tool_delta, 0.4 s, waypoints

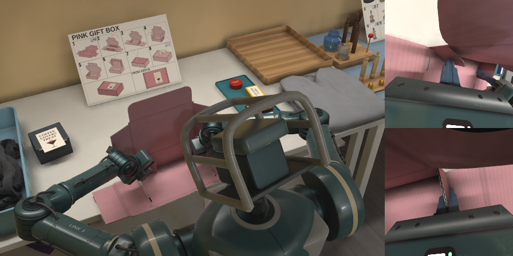R -5 1026 1093, -15 94 31, 91 0 42, 2. L -194 1003 1015, 25 75 61, 76 -55 36, 0. Base. Camera 1823, -3 63 77, 100 4 0

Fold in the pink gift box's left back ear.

R494499518501499500498 L515511519500500500501 B500500500
